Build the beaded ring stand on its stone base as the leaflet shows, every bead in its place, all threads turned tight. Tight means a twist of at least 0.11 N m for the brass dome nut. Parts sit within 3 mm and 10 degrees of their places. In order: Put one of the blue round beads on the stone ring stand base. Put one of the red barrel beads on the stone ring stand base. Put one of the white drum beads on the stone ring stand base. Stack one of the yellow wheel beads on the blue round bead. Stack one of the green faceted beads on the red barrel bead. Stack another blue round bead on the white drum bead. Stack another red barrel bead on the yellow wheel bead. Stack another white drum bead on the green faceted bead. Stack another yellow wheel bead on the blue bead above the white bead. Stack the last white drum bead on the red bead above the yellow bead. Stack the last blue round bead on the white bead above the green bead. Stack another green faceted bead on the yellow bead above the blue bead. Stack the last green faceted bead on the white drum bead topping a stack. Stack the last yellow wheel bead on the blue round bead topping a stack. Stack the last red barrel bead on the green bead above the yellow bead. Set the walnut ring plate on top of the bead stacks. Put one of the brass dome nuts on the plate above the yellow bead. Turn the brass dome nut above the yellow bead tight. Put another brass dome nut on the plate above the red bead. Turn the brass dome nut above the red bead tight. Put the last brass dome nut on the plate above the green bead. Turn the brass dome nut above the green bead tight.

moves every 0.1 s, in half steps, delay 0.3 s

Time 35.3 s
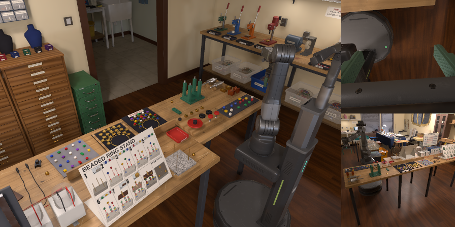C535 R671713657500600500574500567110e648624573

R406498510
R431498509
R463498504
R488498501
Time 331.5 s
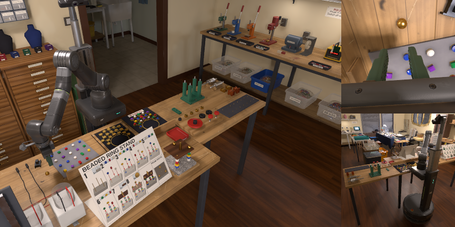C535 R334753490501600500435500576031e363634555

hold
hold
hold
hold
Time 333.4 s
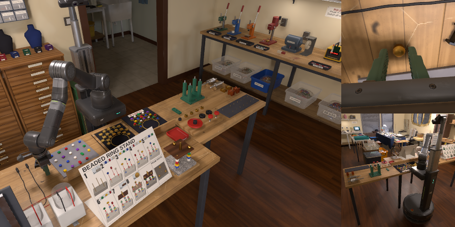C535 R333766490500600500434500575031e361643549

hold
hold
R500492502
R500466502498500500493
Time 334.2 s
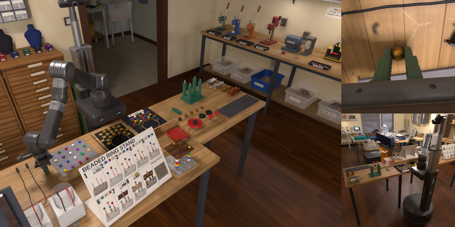C535 R335758490500600499431501573019e362638552

R604436509500430500500
R610438510500426500500
R610438510500424498500
R610436508500426498500
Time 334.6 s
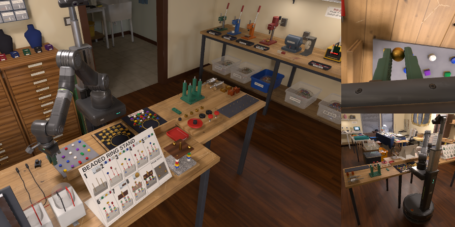C535 R355743491500600500405500533019e373627560

R610438510500426500500
R610438510500426500500
R608438509500426500500
R608438509500426500500
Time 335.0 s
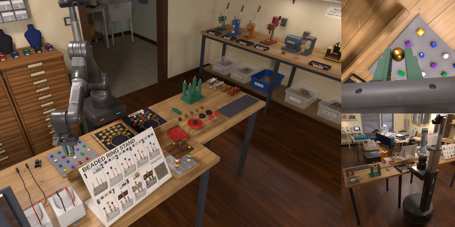C535 R377731492500600500402500482019e386619569

R610436508500426500500
R610438508500426498500
R610438510500426498500
R610438510500424500500
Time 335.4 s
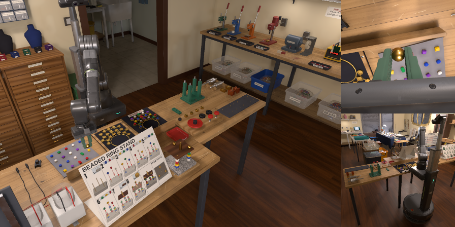C535 R401717494500600500428500431019e396615576

R610438510500424500500
R610438510500426500500
R608438509500426498500
R608438509500426498500
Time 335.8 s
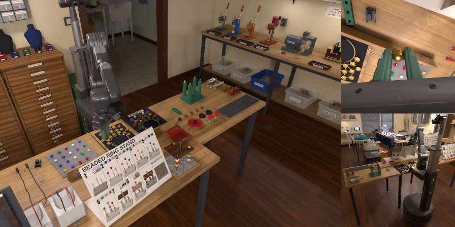C535 R426703496500600500478500402019e405614581

R610438508500426500500
R612444508500422500500
R612456508500418498500
R612492508500414498500
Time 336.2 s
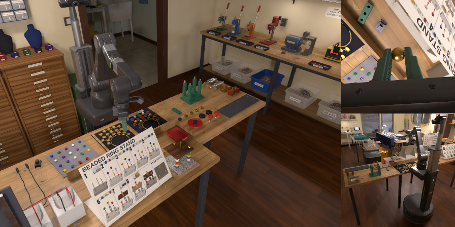C535 R451690497500600500535500406019e415617582

R610530508500412500500
R598566506498418500500
R584588503498422498500
R576596502500424498500
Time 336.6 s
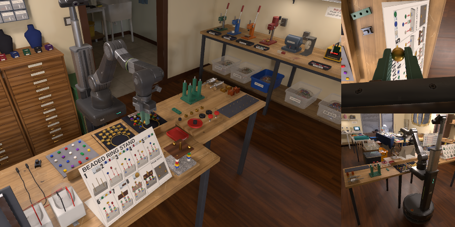C535 R476688499499600501585501448019e429627578

R574598502500426498500
R576598504498426498500
R574592504498428498500
R562578503500440500500
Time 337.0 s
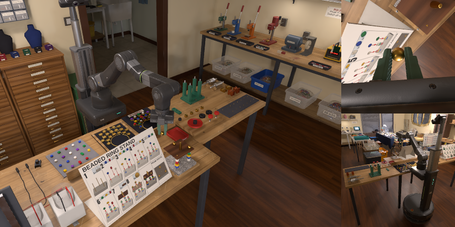C535 R494709499500600500600500505019e442641575

R544560503500454500500
R522530502500474498500
R506506503
hold
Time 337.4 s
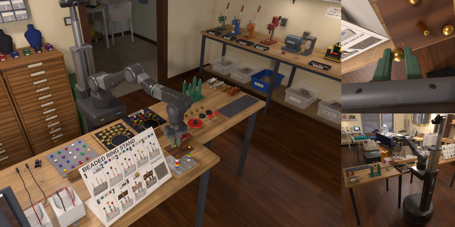C535 R509727499499600500587500549019e452657572

hold
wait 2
R496498500
R494498499
hold
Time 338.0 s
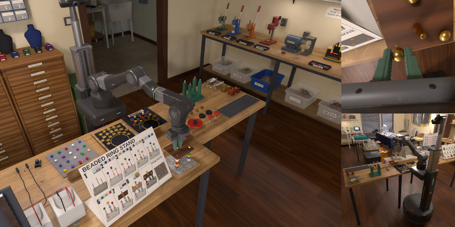C535 R510728499500600500585500552019e452658572

hold
hold
R500520498
R501540494
R500540496
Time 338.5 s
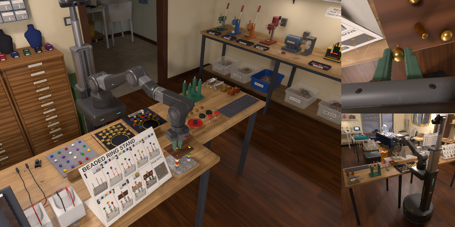C535 R509728499500600500585500552019e452658572

R498526500498500500500
R498516502
R498510502500508500500
R498506502500550500500
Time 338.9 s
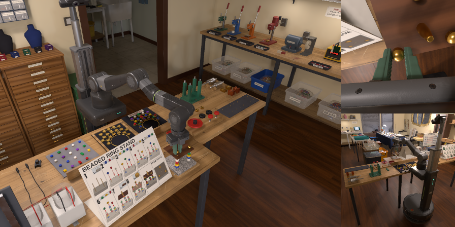C535 R510735498500600500585500552019e453662571

R498500502500594500500
R498498502500612500500
R498498502500614500500
R498498502500614500500
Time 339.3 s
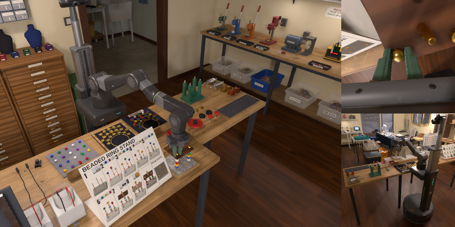C535 R510737498500600500596500527020e453663571

R498498502500616500500
R498498502500616500500
R498498502500616500500
R498498502500616500500
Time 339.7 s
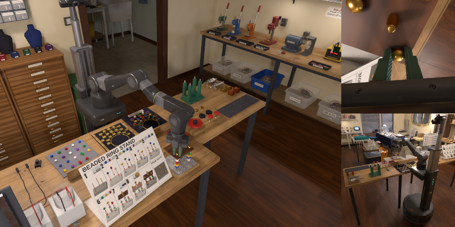C535 R510737498500600500582500443019e454663571

R498498502500614500500
R498498502500614500500
R498498502500616500500
R498498502500616500500
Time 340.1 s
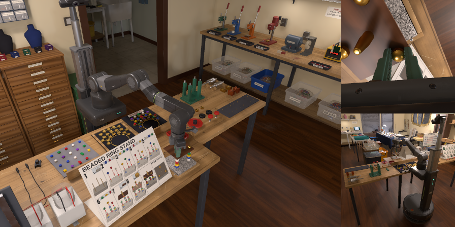C535 R510737498500600500507500400019e454663570

R498498502500616500500
R498498502500616500500
R498498502500616500500
R498498502500616500500
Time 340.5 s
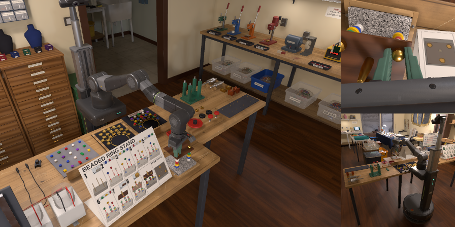C535 R510737498500600500427500432019e454663570

R498498504500614500500
R498498504500614500500
R498498504500616500500
R498498504500616500500
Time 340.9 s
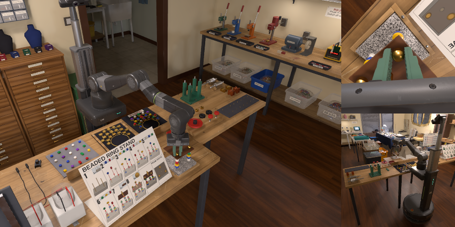C535 R510737498500600500403500525019e454663570

R498498504500616500500
R498498504500616500500
R498498504500614500500
R498498504500614500500
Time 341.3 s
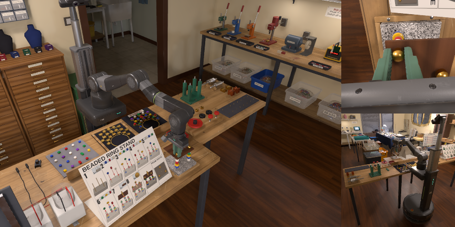C535 R510737498500600500449500586019e453663570

R498498502500608500500
R498498502500566500500
R498498502500522500500
hold
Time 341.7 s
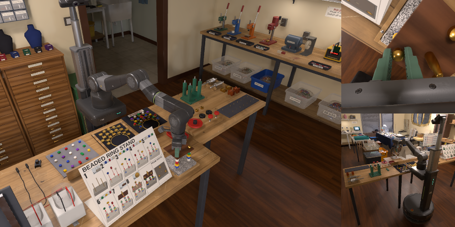C535 R510737498500600500534500594019e453663570

hold
R498498502500500500510
R498498502500500500508
hold
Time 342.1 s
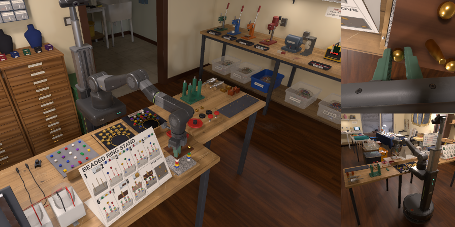C535 R510737498500600500552500586019e453663570

hold
R498498502500492500500
R500498502500450500500
R500496502500406500500
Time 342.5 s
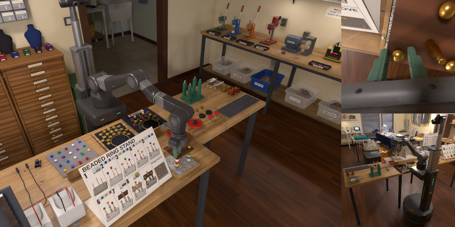C535 R510737498500600500551500586028e453663570

R500496502500388500500
R498496502500386500500
R498498502500386500500
R498496502500384498500
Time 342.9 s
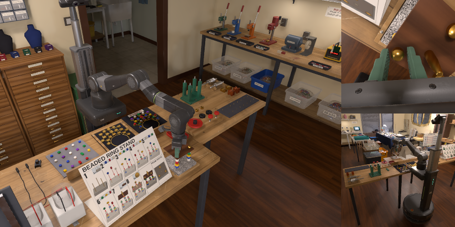C535 R510737498500600500494500600027e454663570

R498496502500384498500
R498498502500384500500
R498500502500384500500
R498500502500386500500
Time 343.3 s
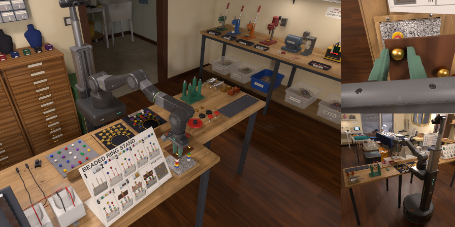C535 R510737498500600500413500549027e453662571

R498498502498386500500
R498498502498384500500
R498496502500384500500
R498498502500384500500
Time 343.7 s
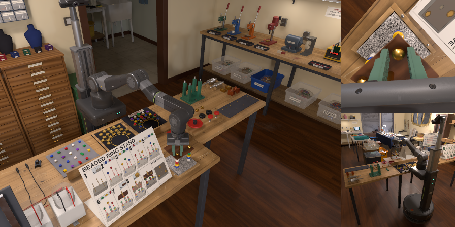C535 R510737498500600500404500474027e453662571

R498500502500384500500
R498498502500386500500
R498498502500386500500
R498498502498384500500
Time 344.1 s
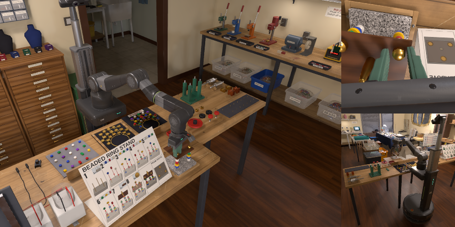C535 R510737498501600500460500408027e453662571

R498498502498384500500
R498498502500384500500
R498498500500384500500
R498498500498386500500
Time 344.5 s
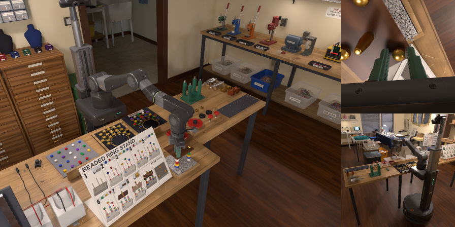C535 R510737498500600500556500417027e453662571

R498498502498386500500
R498498504500384500500
R498498502500384500500
R498498500500392500486
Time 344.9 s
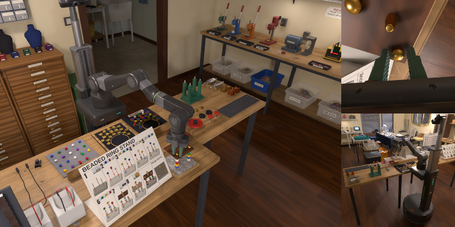C535 R510737498500600500598500480027e453662571

R498498502500434500500
hold
R500498502
hold
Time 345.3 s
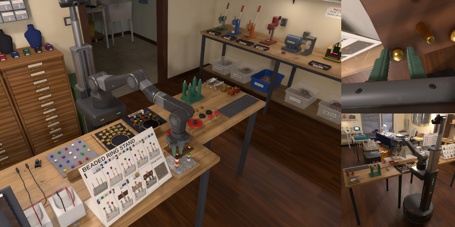C535 R510737498500600500586500551026e454663571

hold
R500498502498508500500
R500498502498548500500
R500498502500592500500
R500498502500612498500
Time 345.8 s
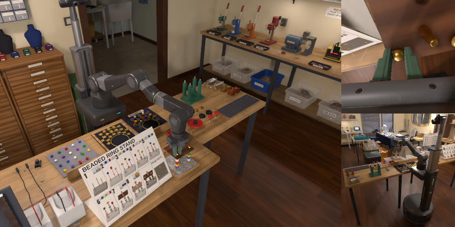C535 R510737498500600500587500550019e454663571

R500498502500616498500
R498498502500616500500
R498498502500616500500
R498498502500616500500
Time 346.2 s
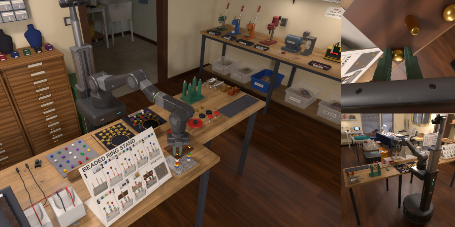C535 R510737498500600500599500484019e453662571

R498498502500616500500
R498498502500616500500
R498498504500614498500
R498498504500614498500
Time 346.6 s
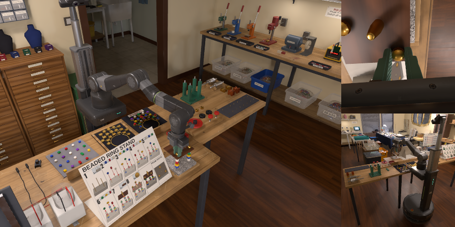C535 R510737498500600500550500413019e454663571

R498498504502616500500
R498498504502616500500
R498498504500614500500
R498498504500614500500
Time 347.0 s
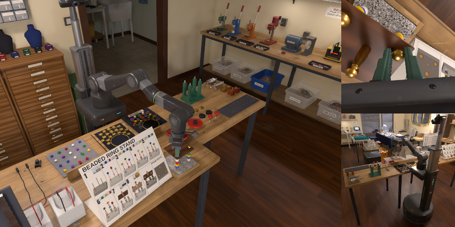C535 R510737498500600500454500411019e454663571

R498498504502616500500
R497498506502616498500
R497498506500614498500
R499498506500614500500
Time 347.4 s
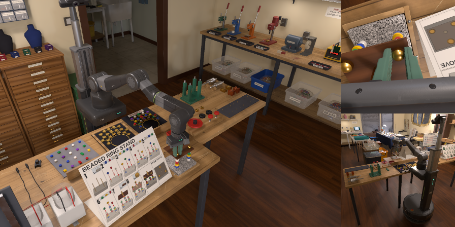C535 R510737498500600499405500469019e454663570

R500496504502616500500
R500496504500616498500
R500496504500614498500
R500498504500614500500
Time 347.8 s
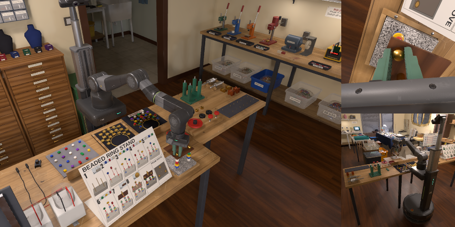C535 R510737498500600500416500555019e454663570

R500496504500616500500
R500496504500616498500
R502496504500608498510
R500496502500568500508
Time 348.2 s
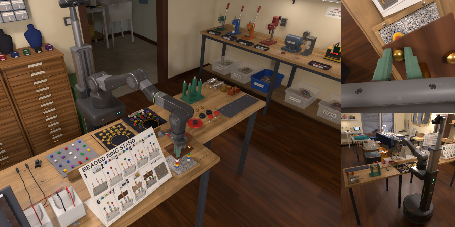C535 R509737498500600500490500599019e453663571

R500496502500524500500
hold
hold
R498500502
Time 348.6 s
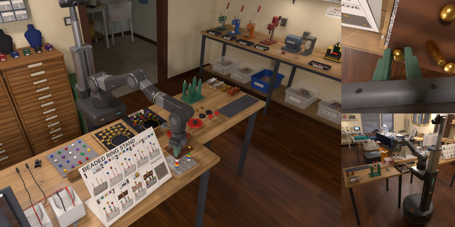C535 R510737498500600500552500586029e454663571

hold
hold
hold
R498498502500452500500
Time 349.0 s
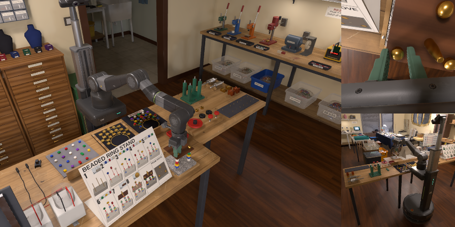C535 R510737498500600500551500586027e454663571

R498498502500402500500
R498498502500386500500
R498498502500384500500
R498498502500384500500
